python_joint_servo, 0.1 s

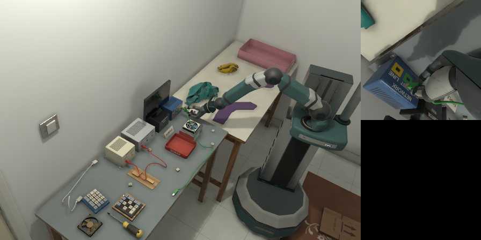R joints 83 57 86 -14 -172, 126 -743 82, 3 -100 -5, 10 6 -99, 0, tips 16 36 125, 16 58 125, 7 45 63. Torso joints 617. Base. Camera 1612 -383 1388, -71 -19 -68, -34 93 10
arm.servo_j([1.456, 1.000, 1.509, -0.244, -3.004])
arm.gripper.move(0.000)
arm.move_thumb(0.016, 0.036, 0.125)
arm.move_index(0.016, 0.058, 0.125)
arm.move_middle(0.007, 0.045, 0.063)
torso.move(0.617)
base.move(0.000, 0.000, 0.000)

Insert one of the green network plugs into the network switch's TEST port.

arm.servo_j([1.450, 1.086, 1.431, -0.264, -3.004])
arm.move_thumb(0.017, 0.046, 0.121)
arm.move_index(0.017, 0.047, 0.122)
